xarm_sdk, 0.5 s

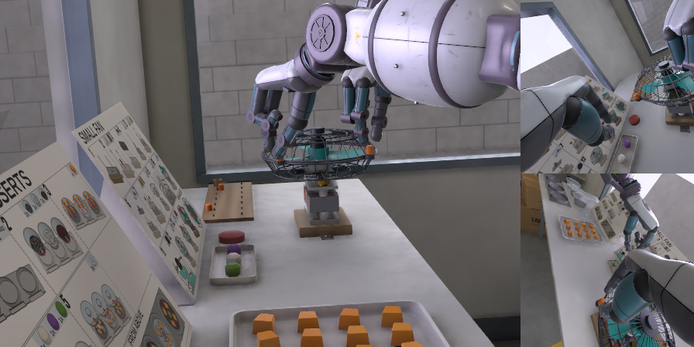R 575 -4 194, 0 0 -100, 63 77 0, 10, tips 22 37 153, 23 80 155, 9 54 92. L 743 144 206, 24 -26 -94, -62 70 -35, 0, tips 21 -44 153, 24 -72 155, 8 -54 93. Base. Camera 707 1263 386, 5 -98 -20, -100 -4 -5
right.set_servo_cartesian([574.8, -4.4, 193.7, -179.8, 0.0, 140.6])
right.set_gripper_position(68)
right.move_thumb(21.6, 36.9, 153.1)
right.move_index(23.3, 79.9, 155.2)
right.move_middle(9.0, 53.8, 91.9)
left.set_servo_cartesian([743.4, 143.8, 206.4, -159.6, 0.3, -138.3])
left.set_gripper_position(0)
left.move_thumb(21.3, -44.3, 153.0)
left.move_index(24.2, -71.5, 155.0)
left.move_middle(8.4, -54.4, 92.7)
base.move(0.0, 0.0, 0.0)

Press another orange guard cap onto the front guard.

right.set_servo_cartesian([574.9, -4.4, 202.2, -179.8, -0.1, 140.6])
right.set_gripper_position(60)
right.move_thumb(21.6, 37.9, 153.1)
right.move_index(23.3, 76.9, 155.1)
right.move_middle(8.9, 54.8, 92.4)
left.set_servo_cartesian([743.5, 143.8, 206.3, -159.6, 0.3, -138.3])
base.move(0.0, 0.1, 0.0)
